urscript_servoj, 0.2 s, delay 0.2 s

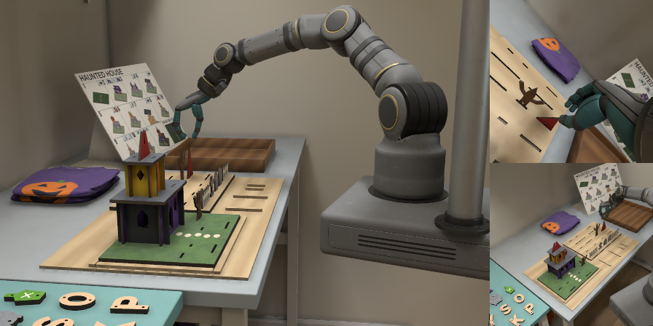R joints 44 52 41 67 -11 40 -35, 632 -140 127, 0 1 -100, 96 29 0, 16, tips 13 25 104, 17 54 105, 4 54 106. Torso joints 519. Base. Camera -150 1154 415, 42 -87 -23, -90 -43 -1
servoj([0.7750, 0.9028, 0.7137, 1.1664, -0.1958, 0.6925, -0.6050])
rq_move(204)
set_thumb([0.013, 0.025, 0.104])
set_index([0.017, 0.054, 0.105])
set_middle([0.004, 0.054, 0.106])
set_torso([0.519])
set_base([0.000, 0.000, 0.0000])

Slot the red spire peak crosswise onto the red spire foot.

servoj([0.7667, 0.9604, 0.6995, 1.1382, -0.2046, 0.6602, -0.6297])
set_middle([0.003, 0.054, 0.105])
